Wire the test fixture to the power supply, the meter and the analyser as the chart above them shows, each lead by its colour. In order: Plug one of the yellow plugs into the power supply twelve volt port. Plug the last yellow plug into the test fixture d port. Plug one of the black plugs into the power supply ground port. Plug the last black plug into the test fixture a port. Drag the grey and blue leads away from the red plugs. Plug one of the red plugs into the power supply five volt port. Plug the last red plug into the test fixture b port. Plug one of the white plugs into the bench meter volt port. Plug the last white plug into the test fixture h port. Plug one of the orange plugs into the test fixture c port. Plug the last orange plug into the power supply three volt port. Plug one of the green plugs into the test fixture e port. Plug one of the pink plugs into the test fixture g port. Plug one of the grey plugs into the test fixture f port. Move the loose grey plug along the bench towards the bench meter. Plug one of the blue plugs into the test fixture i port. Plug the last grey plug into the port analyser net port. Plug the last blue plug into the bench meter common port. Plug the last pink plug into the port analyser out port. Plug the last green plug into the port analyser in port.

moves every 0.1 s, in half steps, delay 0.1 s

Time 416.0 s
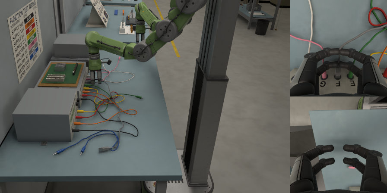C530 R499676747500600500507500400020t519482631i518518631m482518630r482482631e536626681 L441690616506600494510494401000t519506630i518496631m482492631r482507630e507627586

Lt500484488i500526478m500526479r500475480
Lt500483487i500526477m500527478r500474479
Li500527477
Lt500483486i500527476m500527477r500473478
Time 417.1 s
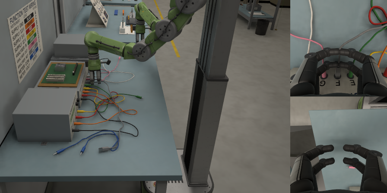C530 R499676747500600500507500400020t519482631i518518631m482518630r482482631e536626681 L440691616507600495510494401000t519506629i518496630m482493630r482508630e505626586

L477492496
hold
L488496498r500470474
L490496497
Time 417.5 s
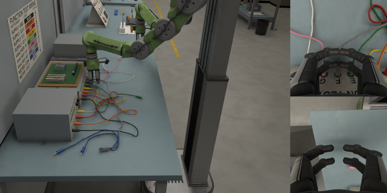C530 R499676747500600500507500400020t519482631i518518631m482518630r482482631e536626681 L439690616509599495510494401000t519506629i518496630m482493630r482508630e503625587

hold
L490498497
hold
hold
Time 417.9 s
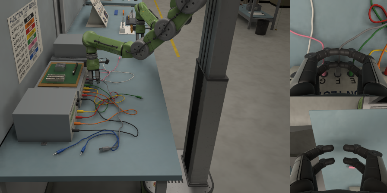C530 R499676747500600500507500400020t519482631i518518631m482518630r482482631e536626681 L439690616508600495510494401000t519506629i518496630m482493630r482508630e504625587

L495498497t499482486i500528475m500528476r500472476
L501494498t499493493i500515487m500516487r500484487
L510480499t500508500i500494497m500496497r500503497
L524462498502500504500t500516501i500482500m500485500r500514500
L558452492506500510500t500517502i500479501m500484499r500516500
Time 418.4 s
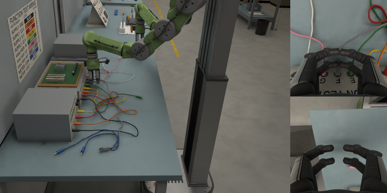C530 R498677747500600500507500400020t519482631i518518631m482518630r482482631e536626681 L440689616508600495510494401000t518510628i518494629m482491630r482508629e506627586

L592454477510498515500t500511502r500513503
L583456439507494511500t500503501i500494501m500495501r500505501
L553460399502490504500
L528474375501490498500i500501500
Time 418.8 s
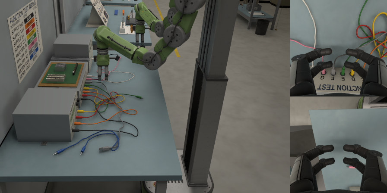C530 R499676747500600500507500400020t519482631i518518631m482518630r482482631e537626681 L454678608499600500513500401031t518523631i518477630m482477630r482522631e524636576

L520490369499488497500t500499500m500501500
L521498367499488497500i500501500
L524500366498488499500
L526500365498488499500
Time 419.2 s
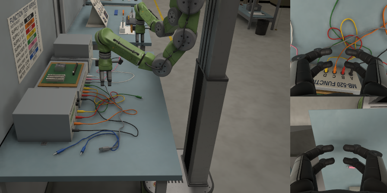C530 R498677747500600500507500400020t519482631i518518631m482518630r482482631e536626681 L457676584499600501520501402029t518522631i518477630m482478631r482522631e530638569

L526500365498488499500
L525498364498488499500
L525500364498488499500
L524502366498488499500
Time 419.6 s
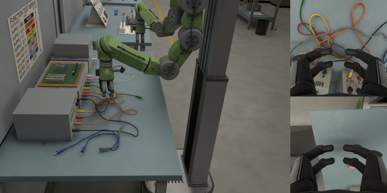C530 R499676747500600500507500400020t519482631i518518631m482518630r482482631e536626681 L462676557499600501528501404028t518522631i518478630m482478631r482522631e535639563

L522500365497488501500
L525500364497490501500
L526500365498490499500
L525500367498488499500
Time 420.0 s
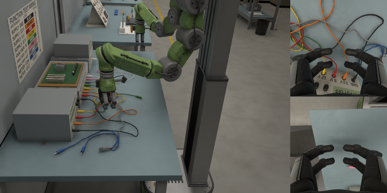C530 R498676747500600500507500400020t519482631i518518631m482518630r482482631e536626681 L467676526499600501536501407028t518522631i518478630m482478631r482522631e534637555

L524500366498488499500
L524506366498488499500
L523514368497488501500
L522536381497490501500
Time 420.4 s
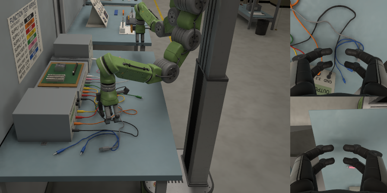C530 R499676747500600500507500400020t519482631i518518631m482518630r482482631e536626681 L471677499500600501544501410028t518522631i518478630m482478631r482522631e529635544

L520556401497492501500
L514564439497494501500
L508556474
L503534495
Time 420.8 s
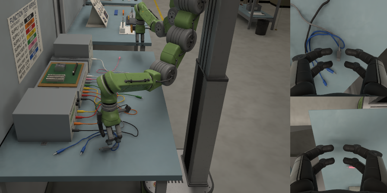C530 R499676747500600500507500400020t519482631i518518631m482518630r482482631e536626681 L474688482500600501549501413028t518522631i518478630m482478631r482522631e527634537

hold
hold
hold
L501514503500512500500t500502500i500498500m500498500r500502500
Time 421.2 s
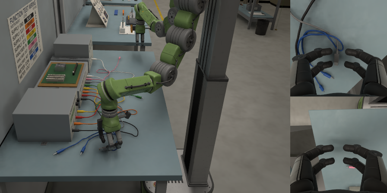C530 R499676747500600500507500400020t519482631i518518631m482518630r482482631e536626681 L474691482499600500549500413028t518522631i518478630m482478631r482522631e527634538

L500528504500522500500
L501538503500520500500i500498500m500498500
L502536501
L502524501
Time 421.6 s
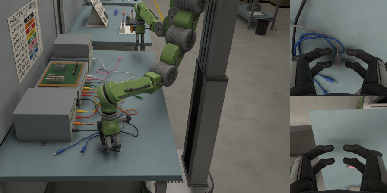C530 R499676747500600500507500400020t519482631i518518631m482518630r482482631e536626681 L474697482500600500539500408032t518524631i518476631m482476631r482524631e527635538

hold
Lt500501500
hold
Lt501503501i500497501m500497501r500503501
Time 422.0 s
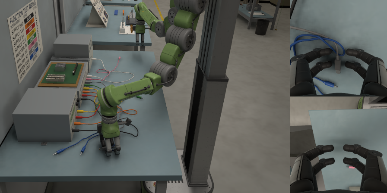C530 R499676747500600500507500400020t519482631i518518631m482518630r482482631e536626681 L474699482499600500539500408032t518524630i518476630m482476630r482524630e527635538

L509504505t501508501i500492501m500492501r500507501
L511504509t501509501i500491501m500491501r500508501
Lt500508501i500492501m500492501r500508501
L507506504i500494501m500494501
L505506503t499500501i500504499m500504499r500496499
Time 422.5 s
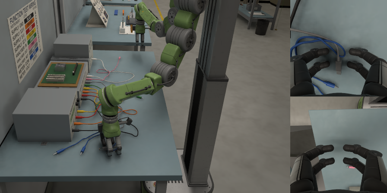C530 R499676747500600500507500400020t519482631i518518631m482518630r482482631e536626681 L475698483499600500538500408047t519532630i518469630m482469630r482531630e528636539

Lt500493500i500513496m500514496r500487496
Lt500485496i500524490m500524490r500476490
Lt500478491i500531483m500531483r500469483
Lt500479490i500527485m500527485r500473485
